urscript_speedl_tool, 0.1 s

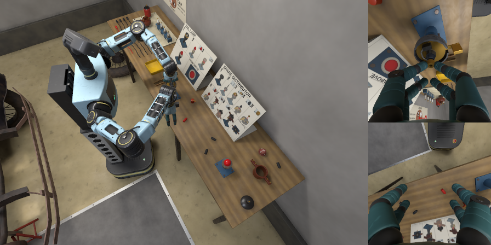R -77 998 595, 0 100 0, -19 0 98, 84, tips 19 -50 131, 19 50 131, -19 50 131, -19 -50 131. L -89 1053 926, -5 90 43, -99 2 -14, 11, tips 18 15 131, 19 -11 130, -19 -10 129, -19 9 129. Base. Camera 1219, 0 87 49, 100 0 0

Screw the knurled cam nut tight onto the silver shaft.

speedl(in_tool([0.000, 0.000, 0.000, 0.00, 0.00, 0.00]), a=5) # right
rq_move(62) # right
set_thumb([0.000, 0.000, 0.000]) # right
set_index([0.000, 0.000, 0.000]) # right
set_middle([0.000, 0.000, 0.000]) # right
set_ring([0.000, 0.000, 0.000]) # right
speedl(in_tool([0.002, -0.027, 0.000, 0.65, 0.03, 1.34]), a=5) # left
rq_move(255) # left
set_thumb([0.000, -0.010, 0.000]) # left
set_index([0.000, 0.000, 0.000]) # left
set_middle([0.000, 0.018, -0.001]) # left
set_ring([0.000, -0.013, -0.001]) # left
set_base([0.000, 0.000, 0.00])
